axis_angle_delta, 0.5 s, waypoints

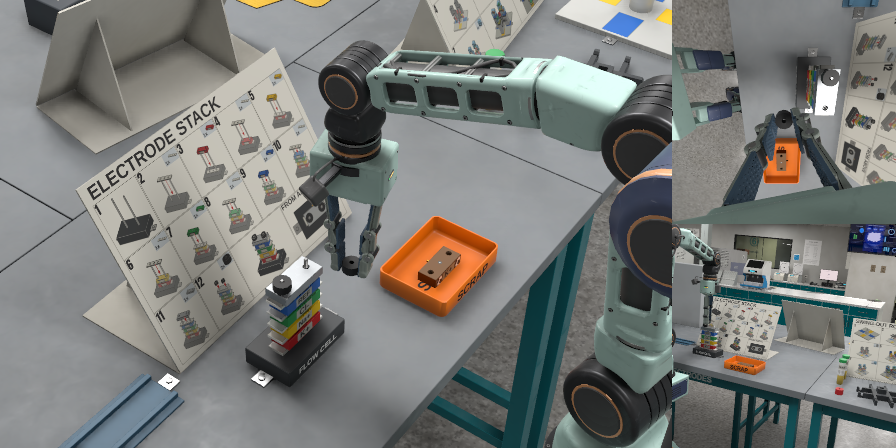R 408 24 198, 0 0 -100, 97 25 0, 24. Base. Camera -180 880 1182, 43 -61 -67, -81 -59 1

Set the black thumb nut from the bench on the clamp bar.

position: 5.1 0.6 0.5; rotation: 0.00 0.00 1.00 48.9; gripper: 1.6
base: 0.0 0.0 0.0
